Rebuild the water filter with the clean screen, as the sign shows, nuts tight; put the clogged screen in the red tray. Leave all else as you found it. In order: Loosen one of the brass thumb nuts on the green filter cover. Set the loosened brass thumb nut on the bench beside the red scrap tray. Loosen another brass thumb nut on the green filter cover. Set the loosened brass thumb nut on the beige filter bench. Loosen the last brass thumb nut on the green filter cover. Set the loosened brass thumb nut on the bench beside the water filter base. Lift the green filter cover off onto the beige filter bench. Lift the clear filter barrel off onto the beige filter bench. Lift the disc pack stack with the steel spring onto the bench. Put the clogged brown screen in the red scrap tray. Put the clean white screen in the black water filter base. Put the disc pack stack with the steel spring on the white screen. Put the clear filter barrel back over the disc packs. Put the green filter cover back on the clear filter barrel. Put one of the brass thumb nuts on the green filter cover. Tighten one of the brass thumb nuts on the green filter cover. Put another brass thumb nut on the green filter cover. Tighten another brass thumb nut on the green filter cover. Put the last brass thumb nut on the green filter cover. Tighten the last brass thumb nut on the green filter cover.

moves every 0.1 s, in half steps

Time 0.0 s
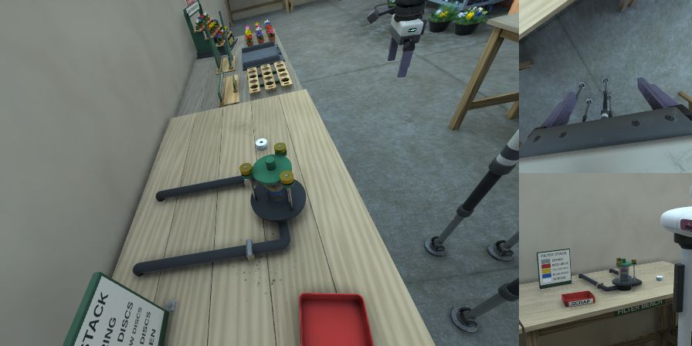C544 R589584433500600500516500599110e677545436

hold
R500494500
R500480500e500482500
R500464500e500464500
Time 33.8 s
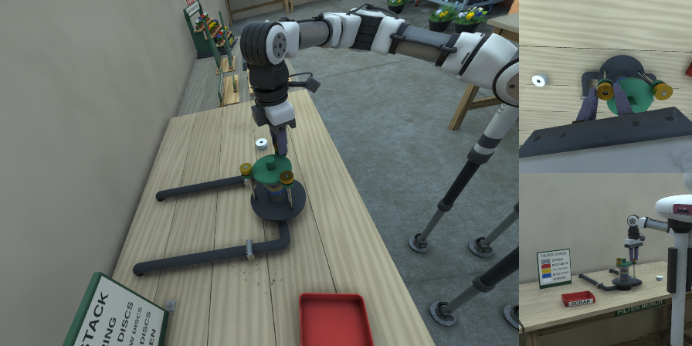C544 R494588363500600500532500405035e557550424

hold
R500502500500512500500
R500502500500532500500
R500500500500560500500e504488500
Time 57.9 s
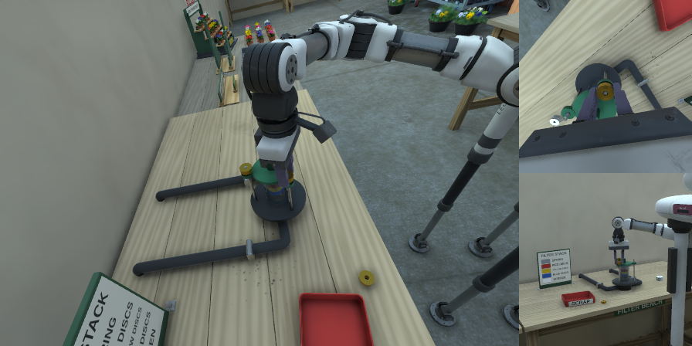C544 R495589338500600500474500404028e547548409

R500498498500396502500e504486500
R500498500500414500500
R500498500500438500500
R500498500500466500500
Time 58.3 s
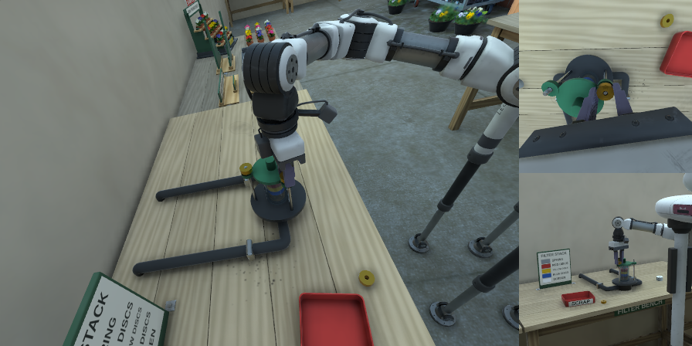C544 R495589338500600500529500404028e547548409

hold
hold
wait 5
R500496500500500500510
R500496500500500500509
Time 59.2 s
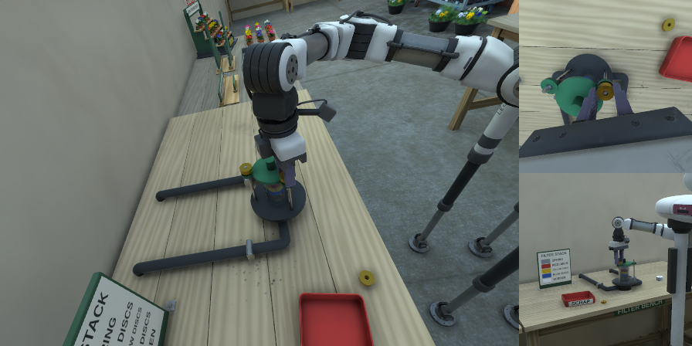C544 R495589338500600500531500405029e547549409

hold
hold
R500502500500512500500
R500502500500532500500e504490502
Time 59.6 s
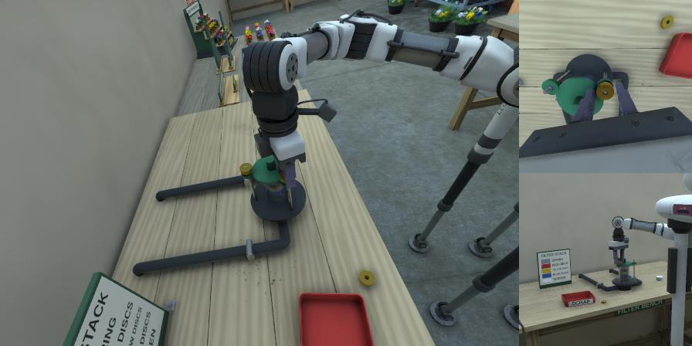C544 R495588338500600500525500403037e547548409

R500500500500560500500
R502500500500588500500e506480501
R502500500500602500500
R500500500500606500500e506482501
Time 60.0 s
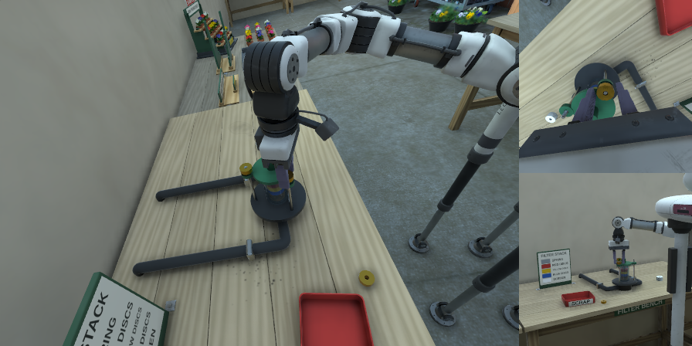C544 R495588338500600500461500408037e548545409

R500500500498608500500
R500500500498608500500e506478499
R500500500500608500500
R500500500500608500500e506476497
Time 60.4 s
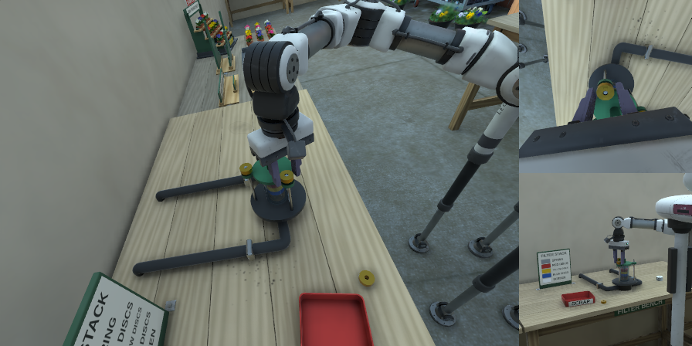C544 R495588338500600500406500465037e549541409

R500500500498608500500e508472497
R500500500498608500500
R500500500498608498500
R500500500500608498500e498502498
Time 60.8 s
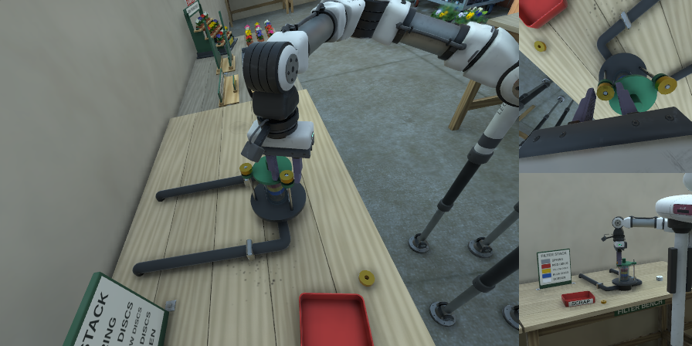C544 R495588338500600500410500543037e551536409

R500500500500608500500
R500500500500608500500
R500500500500608500500e500502502
R500500500498608500500
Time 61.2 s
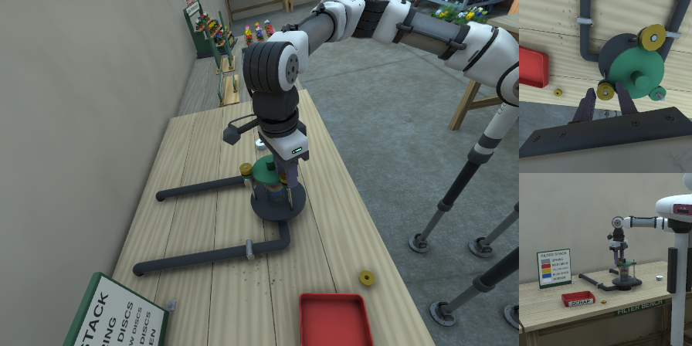C544 R495588338500600500468500595037e550536409

R500500500498608500500e498508502
R500500500500608500500
R500500500500608500500
R500500500500608500500e500500500
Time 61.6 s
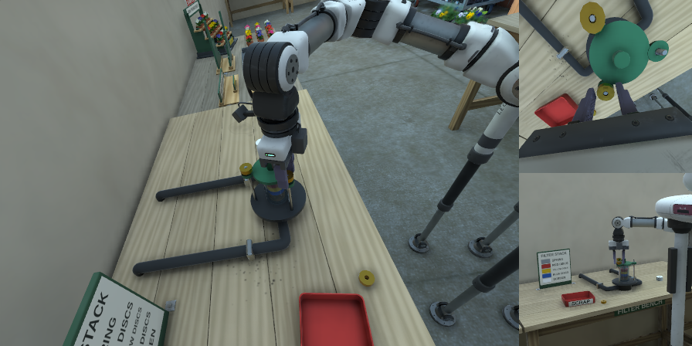C544 R495588338500600500547500588037e551536409

R500500500498608500500
R500500500498608500500
R500498500500608500500e498504500
R500500500500608500500
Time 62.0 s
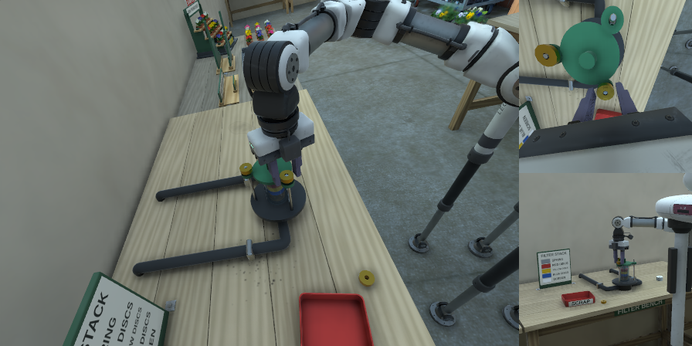C544 R495588338500600500596500528037e551536409

R500502500500596500500
R500500500500574500500
R500498500500546500500
R500500500500520500500
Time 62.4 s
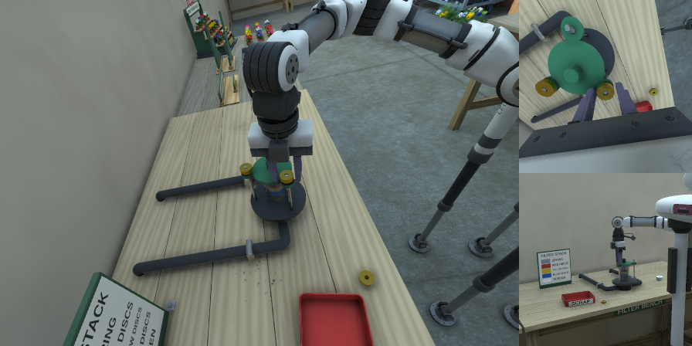C544 R495588338500600500598500481037e551535408

R500500500500506500500
hold
R500500500500500500463
hold
hold
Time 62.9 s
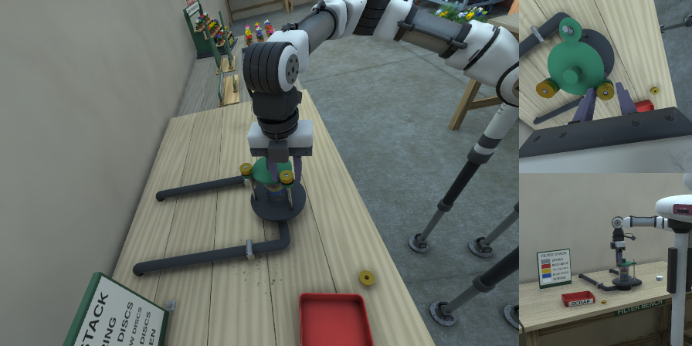C544 R495588338500600500598500479037e551534408

hold
hold
hold
R500500500500488500500
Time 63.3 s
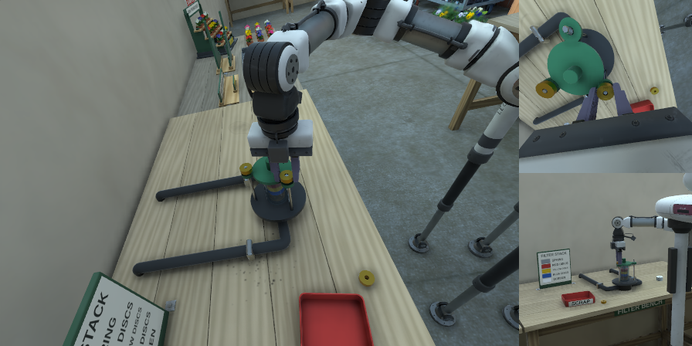C544 R495588338500600500598500480028e551534408

R500500500500466500500
R500500500500438500500
R500500500500412500500e494518503
R500500500500398500500
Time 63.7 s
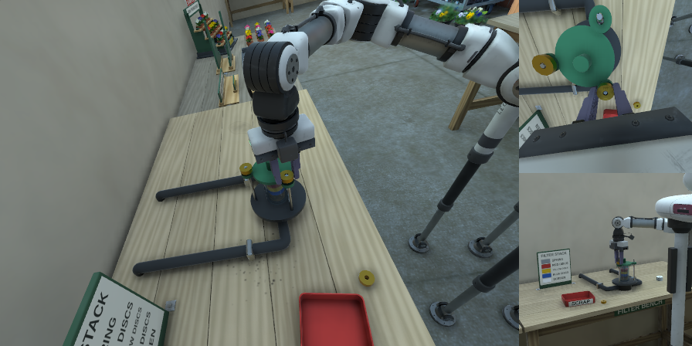C544 R495588338500600500595500532028e550538409

R500500500500394500500e494522503
R500500500500392500500
R498500500500392500500e494522501
R498500500500392500500
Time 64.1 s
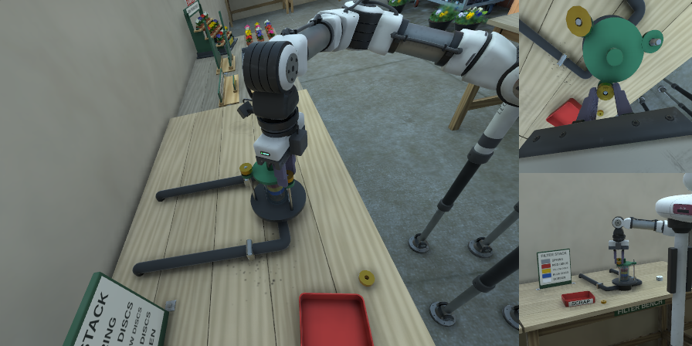C544 R495588338500600500543500590028e548543409

R498500500500392502500e494518499
R498500500500392502500
R498500500502392502500e496514500
R498500500500392502500
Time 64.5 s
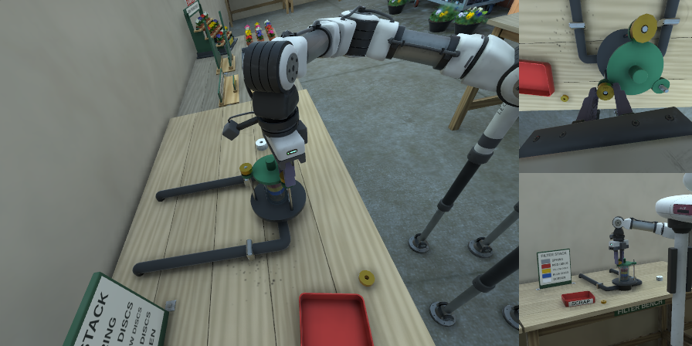C544 R495588338500600500465500594028e547547409

R498498500500392500500e496514500
R498500500502392500500e502486498
R498500500500392502500e504484500
R498498500500392502500
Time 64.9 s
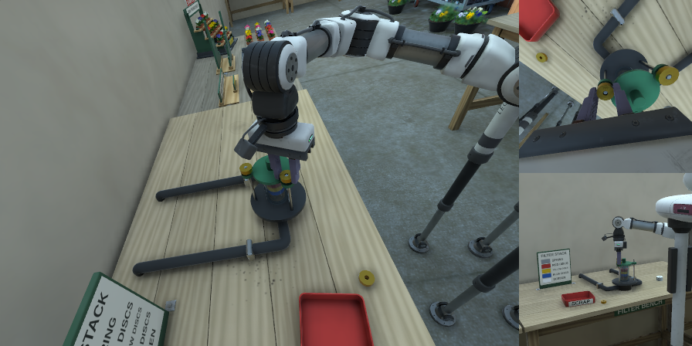C544 R495588338501600500408501540028e547547409

R498498500502392502500e496510498
R498500500500392502500e502492500
R498500500500392502500e504484500
R498498500500392502500
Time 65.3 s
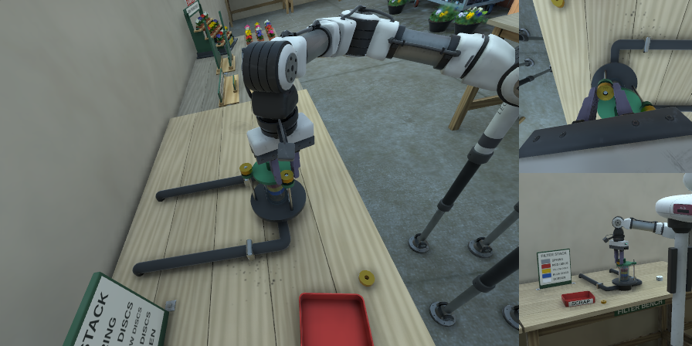C544 R495588338501600500408501461028e547547409

R500498500500392502500e496514500
R500500500500392502500e500498500
R500500500500392502500e506484503
R500500500500392502500e502492500
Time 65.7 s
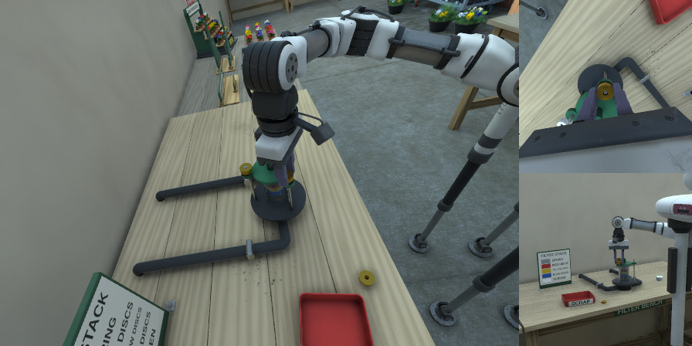C544 R495588338500600500464500407028e547547409

R500500500500392502500
R500498500500404502500e496514500
R500500500500424500500
R500500500500452500500
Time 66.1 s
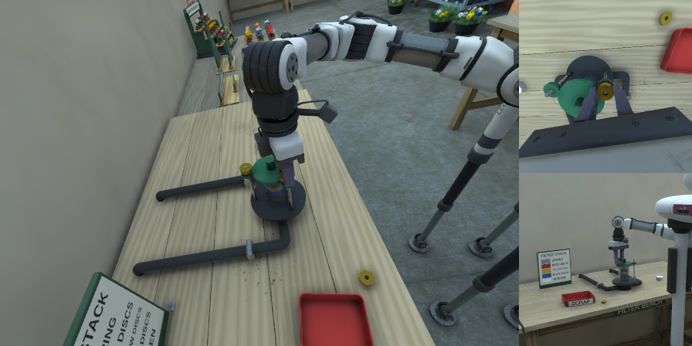C544 R495588338500600500527500404028e546549409

R500500500500480500500
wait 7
R500502500500500500510
R500502500500500500509
hold
hold
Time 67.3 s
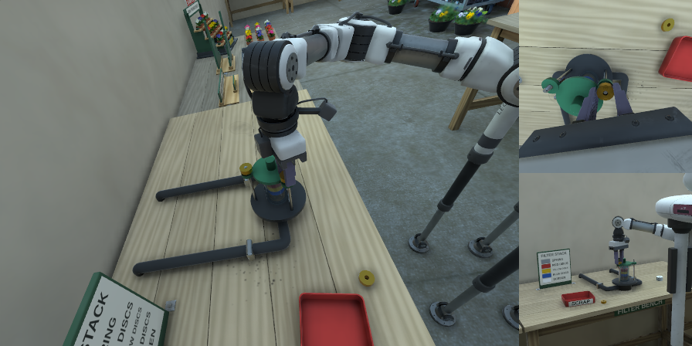C544 R495588338500600500531500405032e546550409

hold
R500500500
R500498500500512500500
R500498500500532500500e504490502
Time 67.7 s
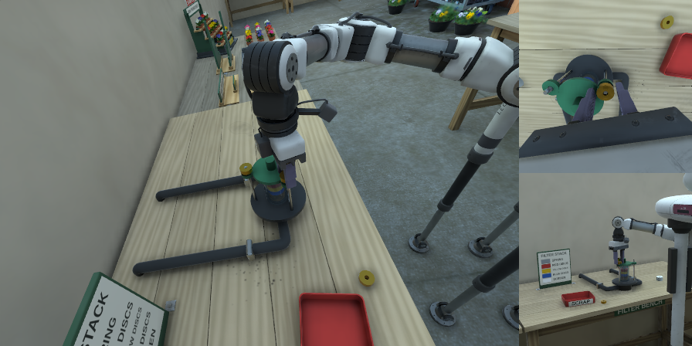C544 R495588338500600500525500403037e546550409

R500500500500560500500
R500500500500586500500e506484503
R500502500500602500500
R500500500500608500500e506480501
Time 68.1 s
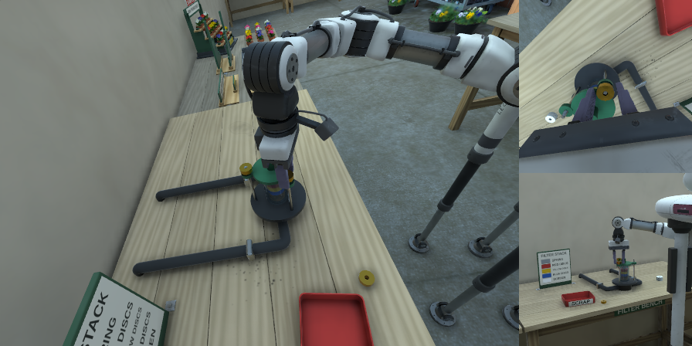C544 R495588338500600500461500408037e547547409

R500500500500608500500
R500500500500608500500e506480501
R500500500498608500500
R500500500498608500500e508478501
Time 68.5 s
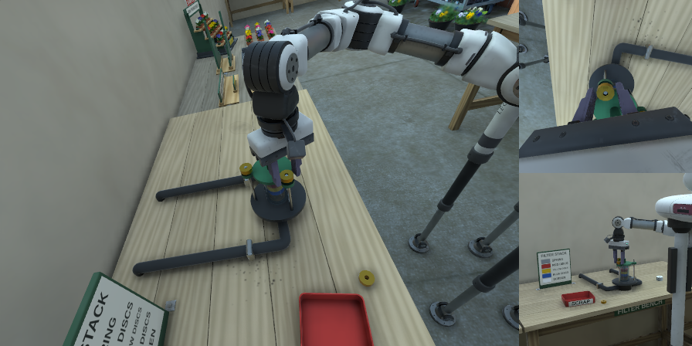C544 R495588338500600500406500465037e548543409

R500500500500608500500
R500500500500608500500e508474497
R500500500500608500500
R500500500500608500500e508474497
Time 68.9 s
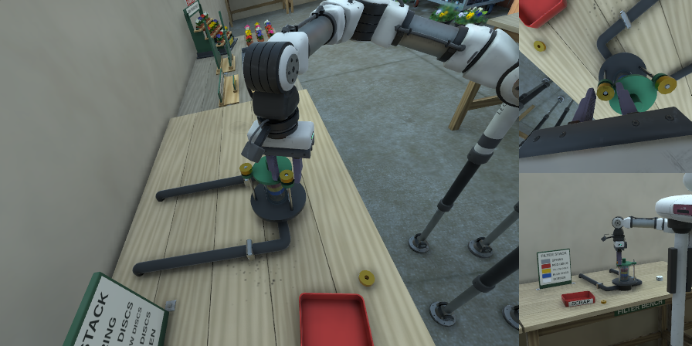C544 R495588338500600500410500543037e550538409

R500500500498608500500e502494500
R500500500498608500500
R500500500498608500500
R500498500500608500500e498508502
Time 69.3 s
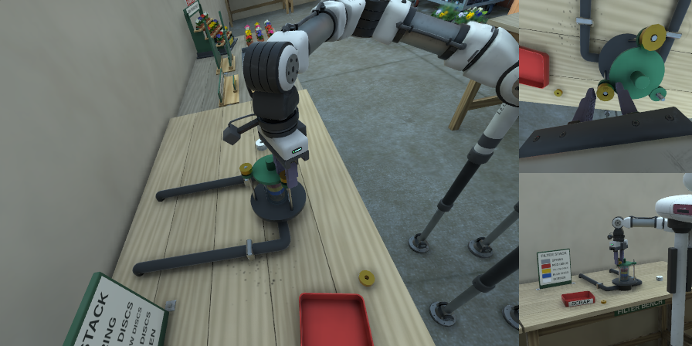C544 R495588338500600500469500595037e551536409

R500500500500608500500
R500502500498608500500
R500500500498608500500e500500500
R500500500498608500500
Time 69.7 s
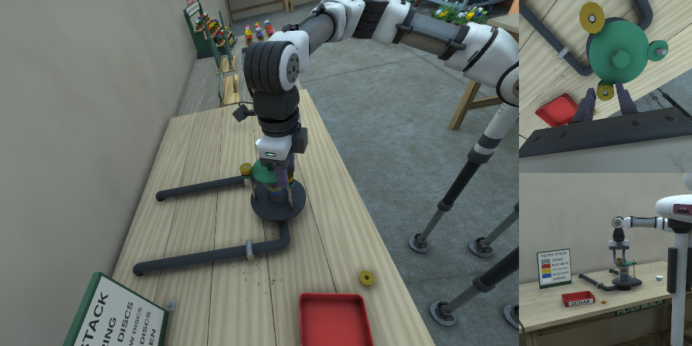C544 R495588338500600500547501588037e550537409

R500500500500608498500
R500500500500608498500e498504500
R500500498500608500500
R500502500500608500500
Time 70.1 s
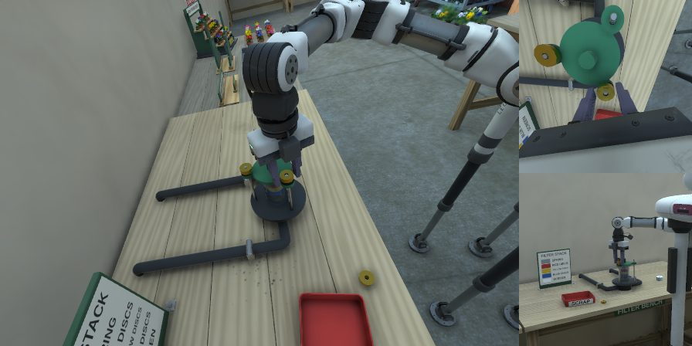C544 R495588338500600500596500527037e550536409

R500500500500596500500
R500498500500574502500
R500500500500546502500e506484499
R500500500500520500500
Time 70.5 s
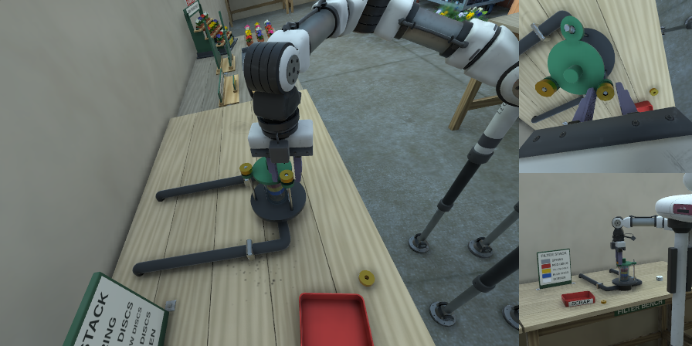C544 R495588338500600500598501481037e551533408

hold
hold
R500500500500500500463
hold
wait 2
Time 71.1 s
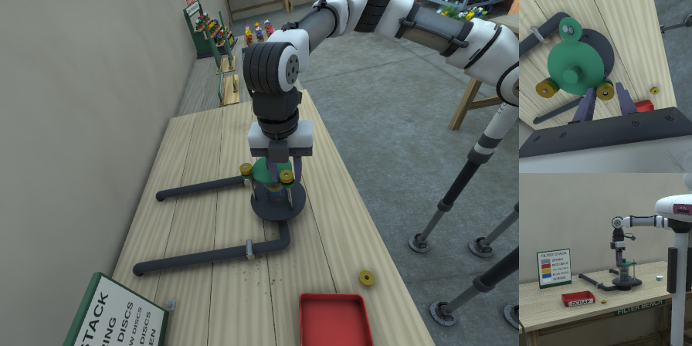C544 R495588337500600500598500480033e551533408

hold
hold
R500500500500488500500
R500500500500466500500
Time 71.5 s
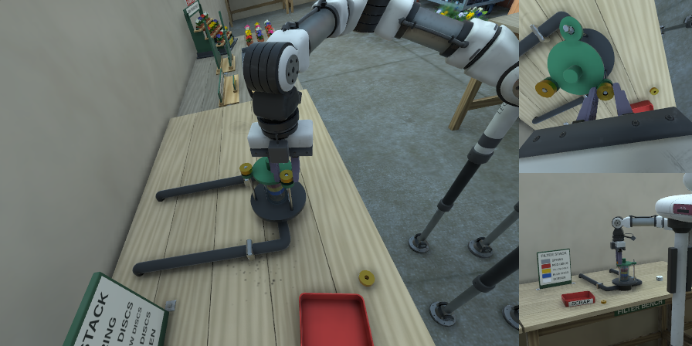C544 R495588337500600500599500483028e551533408

R500500500500440500500e496514504
R500500500500414500500
R500500500500398500500e493524505
R500500500500392500500
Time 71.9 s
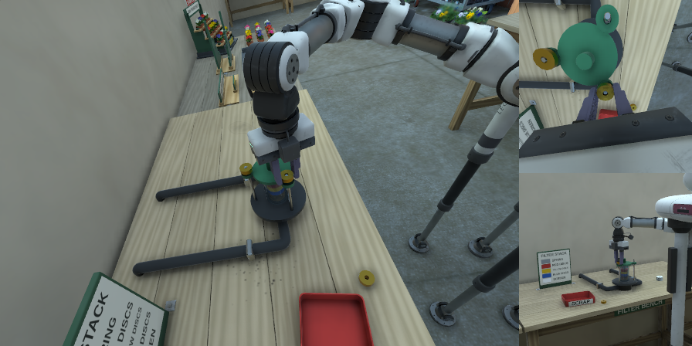C544 R495588337500600500591500540028e550537409

R500500500500392500500e494524503
R498500500500392500500
R498500500502392500500e494520501
R498498500500392500500
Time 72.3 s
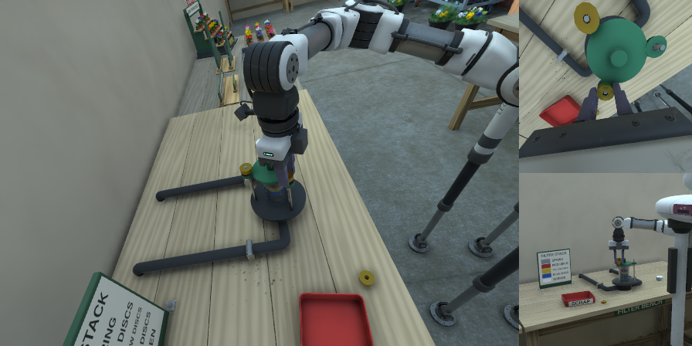C544 R495588338500600500534500594028e548543409

R498498500500392502500e494518499
R498498500500392502500
R498498500502392502500e494516497
R498498500502392502500
